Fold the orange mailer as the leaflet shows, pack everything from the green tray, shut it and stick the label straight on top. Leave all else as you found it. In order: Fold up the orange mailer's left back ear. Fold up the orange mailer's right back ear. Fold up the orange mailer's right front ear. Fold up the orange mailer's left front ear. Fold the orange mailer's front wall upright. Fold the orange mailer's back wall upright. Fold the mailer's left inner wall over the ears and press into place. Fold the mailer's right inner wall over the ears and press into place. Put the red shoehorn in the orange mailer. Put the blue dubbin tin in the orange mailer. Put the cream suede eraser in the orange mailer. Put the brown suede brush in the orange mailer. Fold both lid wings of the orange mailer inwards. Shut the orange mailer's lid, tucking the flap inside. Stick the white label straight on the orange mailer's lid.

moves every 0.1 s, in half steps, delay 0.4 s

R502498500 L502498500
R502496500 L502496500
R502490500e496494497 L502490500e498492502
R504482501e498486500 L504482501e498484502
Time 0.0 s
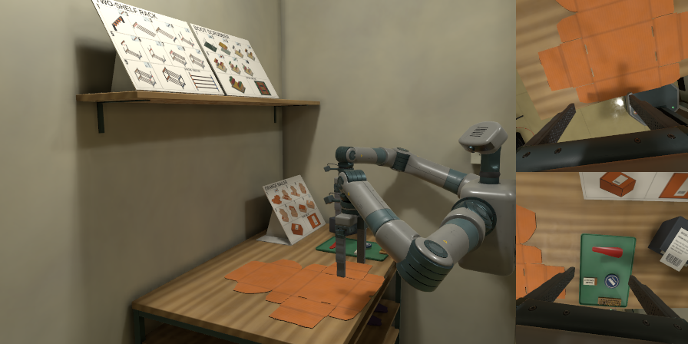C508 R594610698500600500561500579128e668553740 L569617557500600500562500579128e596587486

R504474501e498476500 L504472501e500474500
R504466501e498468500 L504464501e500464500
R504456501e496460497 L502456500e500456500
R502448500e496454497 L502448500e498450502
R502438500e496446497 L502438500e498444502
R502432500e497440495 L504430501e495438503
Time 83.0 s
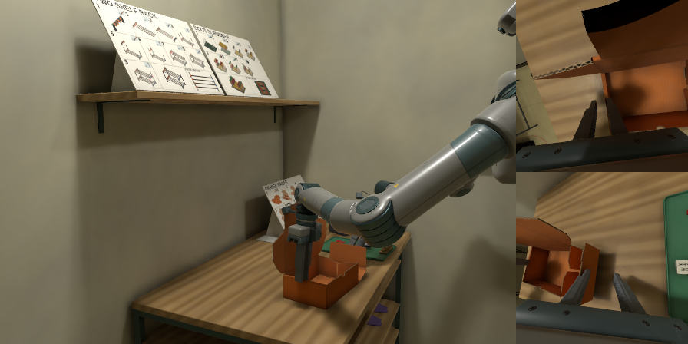C508 R586628634445581479551553568056e704572674 L532627563491600496561508579023e568560486

R458524441524498481500
R473528460534500474500
R484534477539500471500
R493534490535500473500
R496528497527498475500
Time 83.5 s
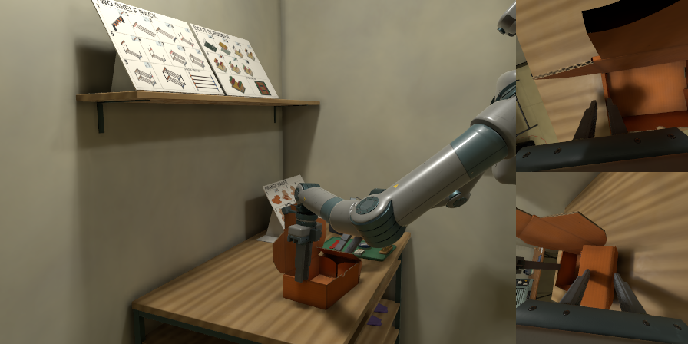C508 R570627613438572468545566560057e690581661 L532627563491600496561508579023e568561486

R501524502522498477500
R502524504520498478500
R502522504519498476500
R503522505519498476500
R503520505517498476500
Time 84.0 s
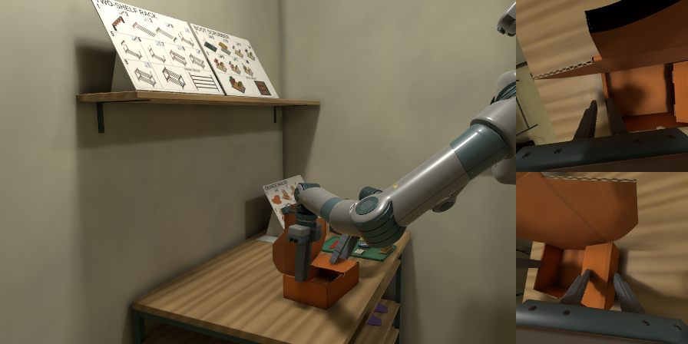C508 R567632609451586485554543572057e676582655 L532627563491600497561508579024e568561486

R505520506517498476500
R506520508517498476500
R507520510518500475500
R508520512518500475500
R507520510517500476500
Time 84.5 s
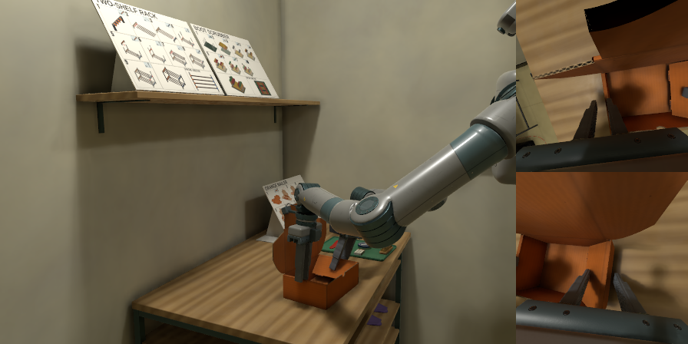C508 R568637609466594496559524577056e666579651 L532627563491600497561508579024e568561486

R506528508504498473500
R503530505492498472500
R502526504489500479500
hold
R502506499497500495500
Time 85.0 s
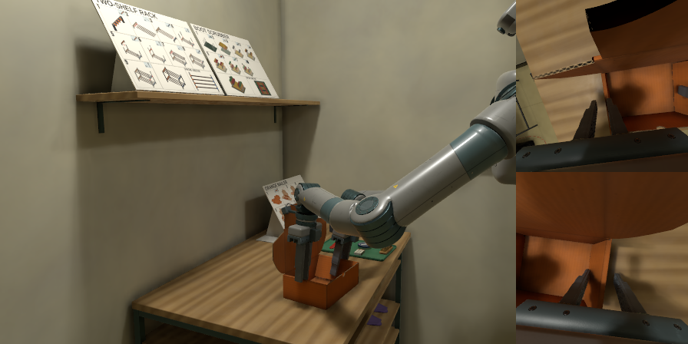C508 R569641611483598508561504579057e656577645 L532627563491600497561508579024e568561486

hold
R500500500
hold
R501500502500500500460
R501500502500500500460
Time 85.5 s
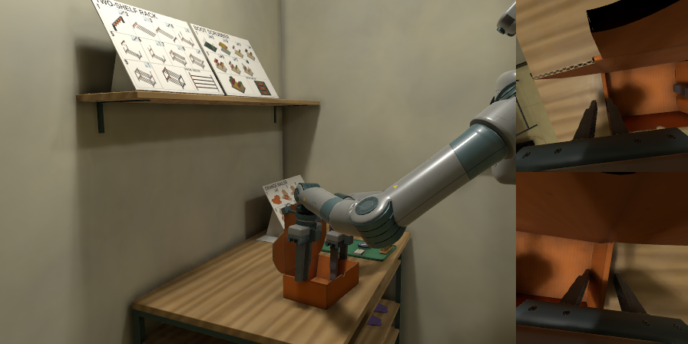C508 R569645612496600503560500580057e650575642 L532627563491600497561508579024e568561486

R501500502500500500460
R505502506502500499471
hold
R501502502
hold
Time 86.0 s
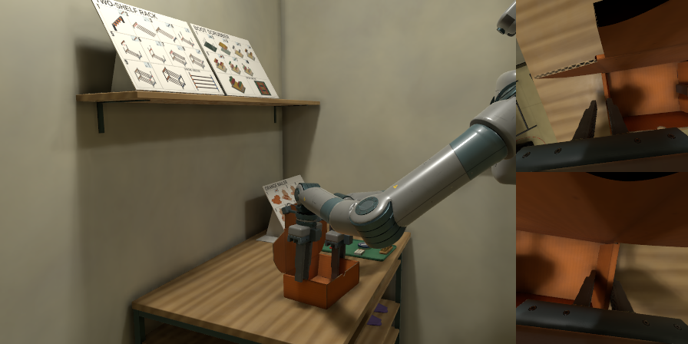C508 R569645612496600503560500580023e650575642 L532627563492600497561507579025e568561486

R499502498
hold
R498502496500500500500
hold
hold
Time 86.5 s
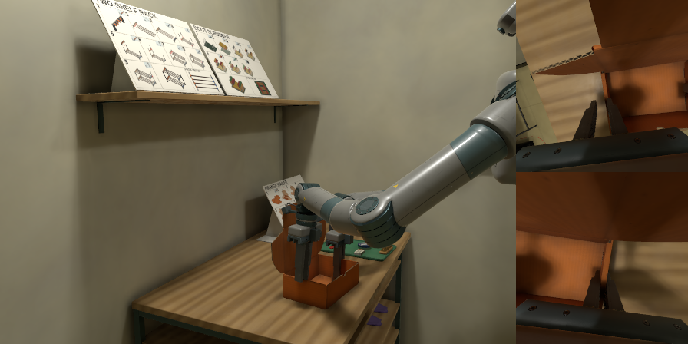C508 R570645612496600503560500580009e651575643 L532627563491600497561508579024e568561486

R500508500e497496504
R503516501
R503524501
R503530501
R503534501
R502536499
hold
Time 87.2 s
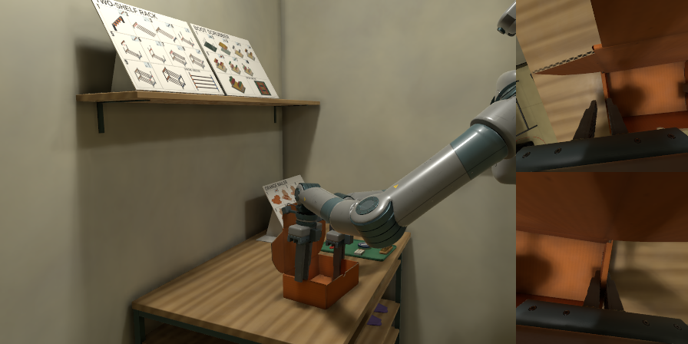C508 R570645612496600503560500580009e650574643 L532627563491600497561508579024e568561486

R503530501
R503520501
R503510501
R503508501
L502520495
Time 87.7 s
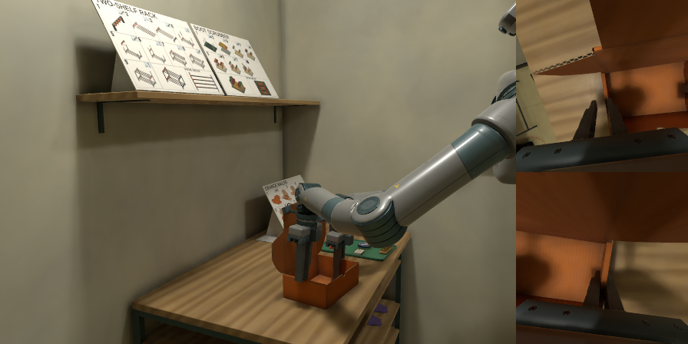C508 R569646612496600504560500580009e650574643 L532627563491600497561508579024e568561486

hold
hold
R502508499499500498515
hold
hold
hold
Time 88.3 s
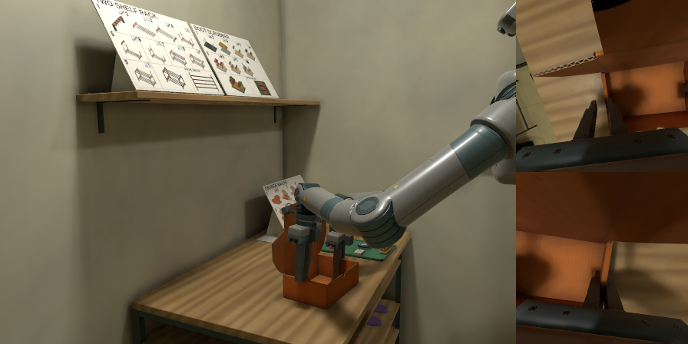C508 R569646612495600504560500580009e650574643 L532627563491600497561508579024e568561486

R500482500
R500446500
R499410498
R499392498
R505398504505500497500
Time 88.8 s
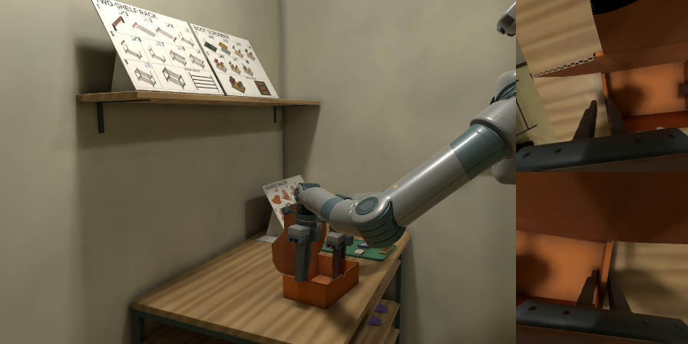C508 R570646612496600503560500580024e650574643 L532627563491600497561508579024e568561486

R512420514512500492500
R515452519514500488500
R510482515
R505504506
R502514504
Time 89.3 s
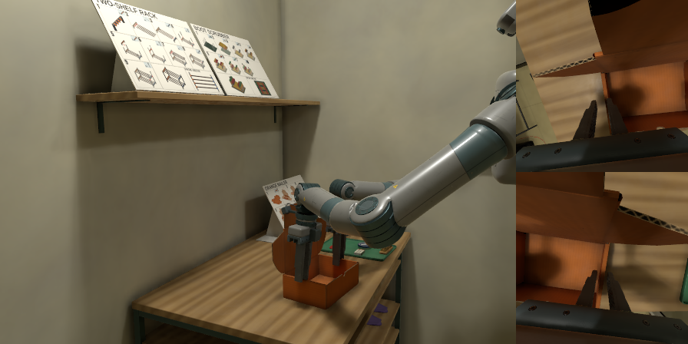C508 R570630612496600504560499580024e649571646 L532627563491600497561508579024e568561486

R500520500e497498499 L502500495
R500524500 L499464494
R503526501 L495438494498506501500
R504534503 L487424496500518500500
R504536503 L480440497499532498500
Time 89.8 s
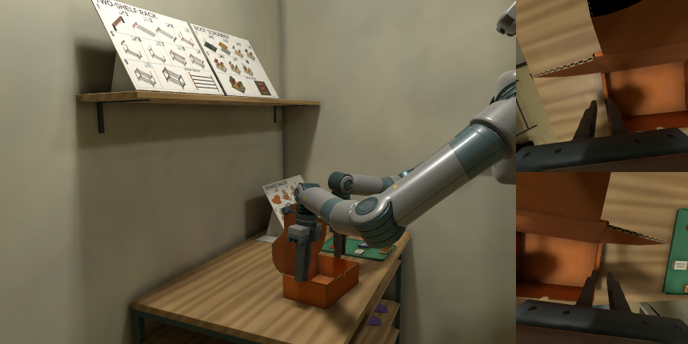C508 R572626615501600510560492579024e646568647 L532627563491600497561508579024e568561486

R504536503 L477458499498542496500
R504534503 L472470499498548496500
R504528503 L471476497498550496500
R506524503 L469478496498550496500
L470478495498550496500
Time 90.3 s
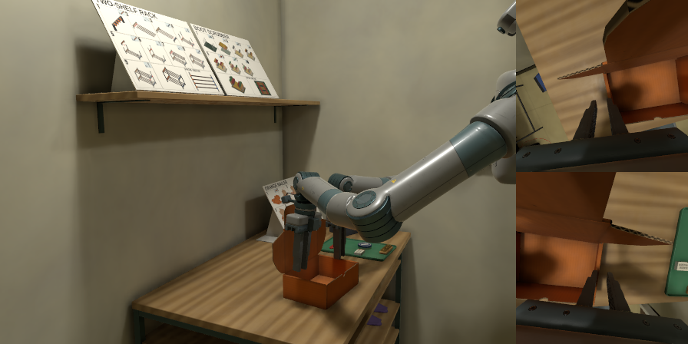C508 R571627615501600509560492580023e646568647 L530617562491600497569508572024e564555485

L470478495498550496500
L471476497498548496500
R504524503 L471476497499548498500
L471476497499550498500
L470478495499550498500
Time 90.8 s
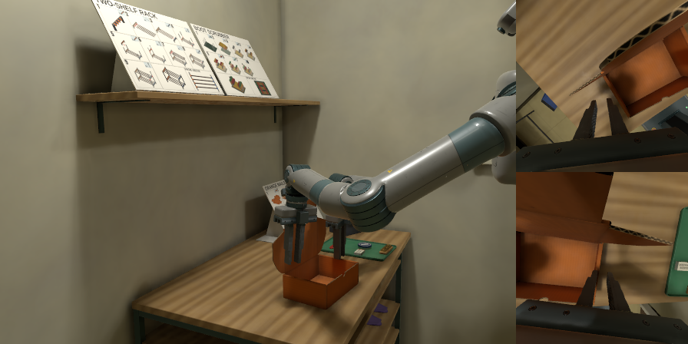C508 R571627615501600509560492580023e646568647 L524612561493600499589507546024e561550484

L470478495498550496500
L470480495498548496500
L470478495498548496500
L470478495498550496500
L470476495499550498500
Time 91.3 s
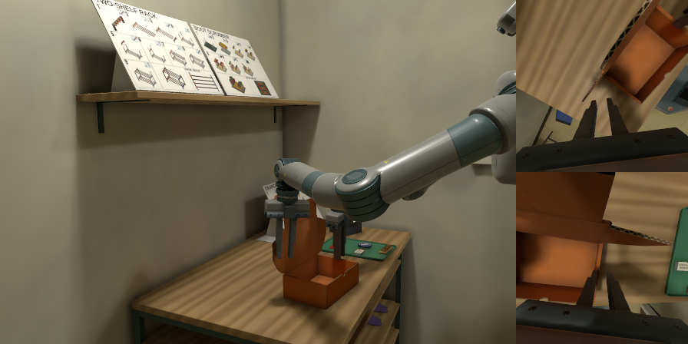C508 R571627615501600509560492580023e646568647 L517607560495600500600505508024e557543484

L470478495499550498500
L470478495499550498500
L470478495498550496500
L471478497498548496500
L476480497499540498500
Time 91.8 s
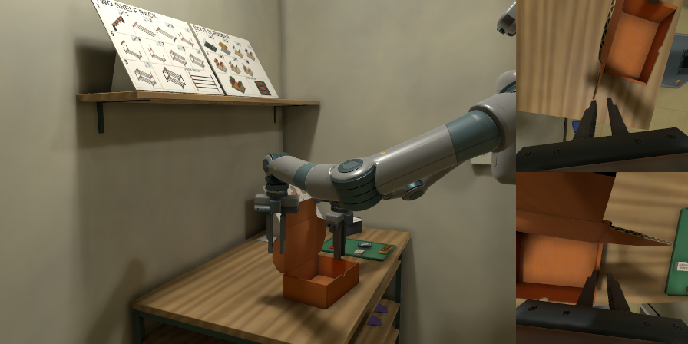C508 R571627615501600509560492580023e646568647 L512603559498600501597502476024e555538485

hold
L496494500498512501500
hold
hold
L500500500500500500500
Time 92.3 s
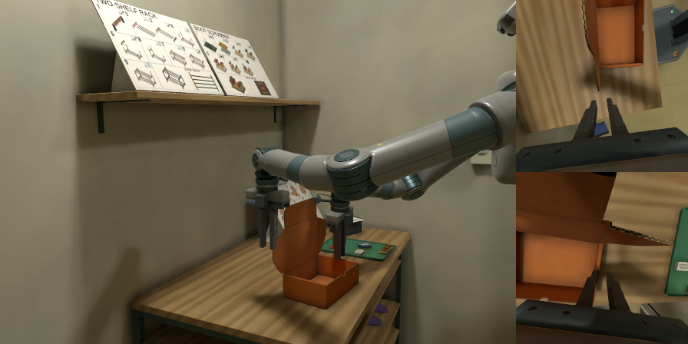C508 R571627615501600509560492580023e646568647 L505599557500600500583500444024e553533488

hold
R504520503
R504496503 L501500502
R507470505
R520442512498500501500e501470540
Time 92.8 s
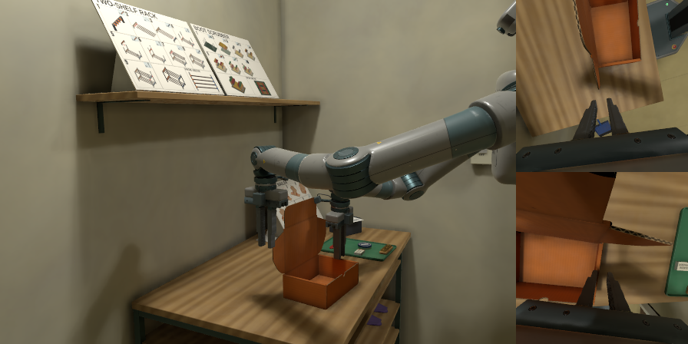C508 R571627615501600509560492580023e646568647 L505598557500600500580500440024e553532488

R537422524495500503500e508448572 Le497492504
R556430534490500503500e526438594
R563450539487500500500e539442597
R560470537487500500500e543458579
R547482530488502499500e540476556
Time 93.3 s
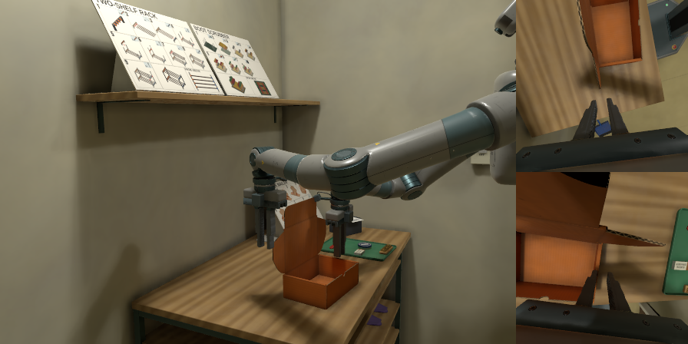C508 R572622616501600509560492580024e646564653 L504599558500600500580500440024e553532487

R532488517
hold
hold
hold
hold
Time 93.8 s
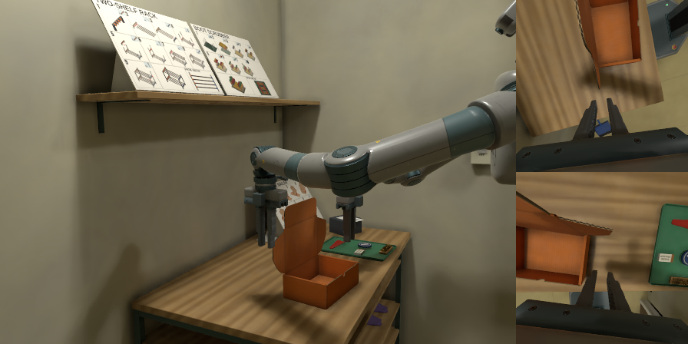C508 R583613623500600501560499580024e655557668 L505598558500600500580500440024e553531487

hold
hold
hold
R505498502
hold
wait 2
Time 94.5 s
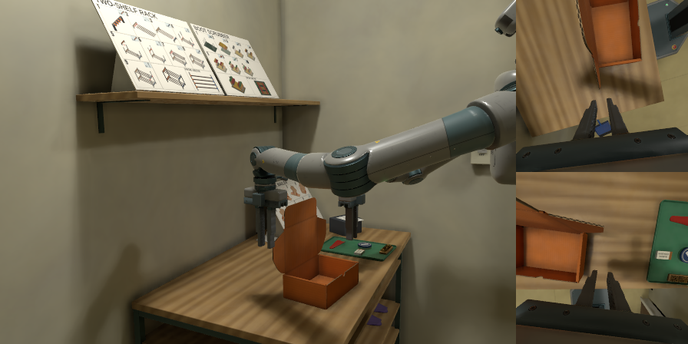C508 R584613624500600500561500580024e655556668 L504598558500600500580500440024e553531487

hold
R503502528500486500538
R503506559500472500500
R506508585500460500500
R507508596500454500500
R506508598500452500500
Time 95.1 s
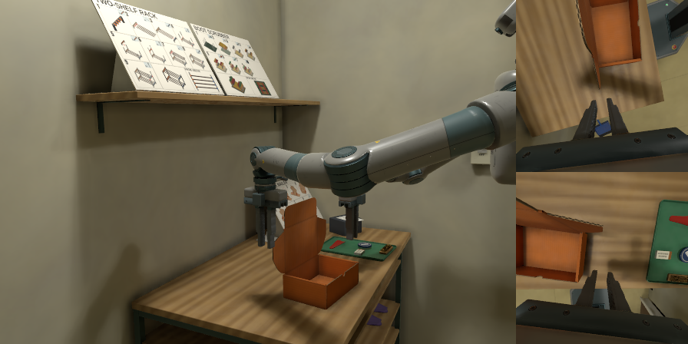C508 R585613624500600500560500580025e656556669 L504598557500600500580500440024e553531487

R506506598500452500500
R506506598500452500500
R506506598500454500500
R506508598500454500500
R504508599500452500500
